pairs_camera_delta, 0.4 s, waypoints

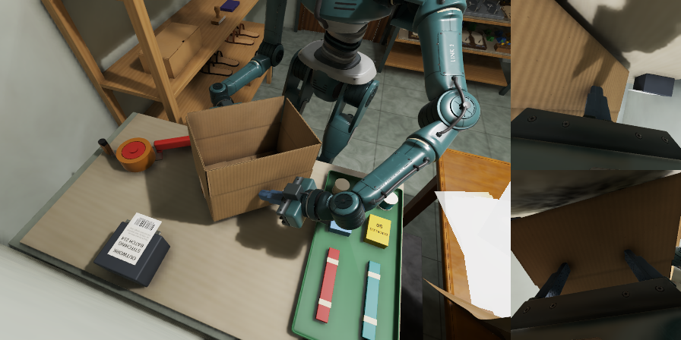R -56 -105 766, 34 76 -56, 94 -24 25, 100. L 24 64 643, -77 -8 63, -49 71 -51, 0. Base. Camera 682, -1 -59 -81

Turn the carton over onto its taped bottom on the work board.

R: position x=+5 y=+14 z=+11 rotation rx=+1.5 ry=+3.4 rz=-2.4 grip=-1 | L: position x=-3 y=+4 z=+21 rotation rx=+0.2 ry=-0.2 rz=+0.6 | base forward=+0 left=+0 turn_left=+0.0
